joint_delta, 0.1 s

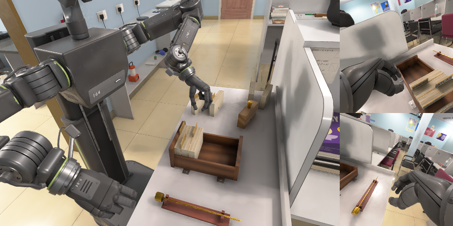R joints 104 87 -99 114 91 -46 34, 501 -328 211, 10 41 -91, 99 0 11, 16, tips 13 25 104, 20 54 105, 5 54 105, -8 34 56, -18 33 50. L joints 117 45 -122 133 44 -60 122, 477 88 162, 14 -35 -93, -98 -18 -8, 16, tips 13 -25 104, 20 -53 105, 5 -54 106, -9 -34 55, -19 -34 49. Torso joints 707. Base. Camera 736 -470 598, -46 66 -59, 85 52 -8

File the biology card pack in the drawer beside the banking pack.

R500501500500500500499501t500500500i500500500m500500500l500500500 L510675464537474575357499t500500500i500500500m500500500r500500500l501500500 B500500500
